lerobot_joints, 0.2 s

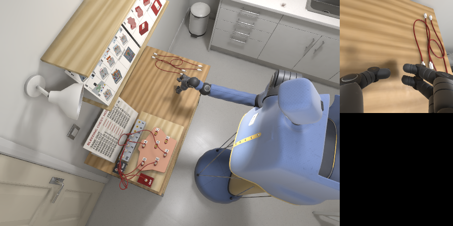R joints -9 20 -5 118 15 -81 89, 648 -408 885, 47 -26 -84, -9 -96 25, 26, tips 0 -25 158, 15 24 160, -15 23 160. Torso joints 915. Base. Camera 389 439 2438, 14 -35 -93, -93 -37 0
{"j1.pos": -8.8, "j2.pos": 20.3, "j3.pos": -5.1, "j4.pos": 118.2, "j5.pos": 14.9, "j6.pos": -81.2, "j7.pos": 88.8, "grip.pos": 17, "thumb_x.pos": 0.0, "thumb_y.pos": -24.7, "thumb_z.pos": 158.5, "index_x.pos": 15.2, "index_y.pos": 23.8, "index_z.pos": 159.8, "middle_x.pos": -15.2, "middle_y.pos": 23.2, "middle_z.pos": 160.3, "t1.pos": 915.2, "forward.pos": 0.0, "left.pos": 0.0, "turn_left.pos": 0.0}

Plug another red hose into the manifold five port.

{"j1.pos": -3.2, "j2.pos": 16.5, "j3.pos": 2.0, "j4.pos": 111.7, "j5.pos": 11.0, "j6.pos": -88.4, "j7.pos": 83.3, "grip.pos": 17, "thumb_x.pos": 0.0, "thumb_y.pos": -25.4, "thumb_z.pos": 158.6, "index_x.pos": 15.2, "index_y.pos": 23.8, "index_z.pos": 159.9, "middle_x.pos": -15.2, "middle_y.pos": 24.0, "middle_z.pos": 160.3, "t1.pos": 915.3, "forward.pos": 0.0, "left.pos": 0.1, "turn_left.pos": 0.0}
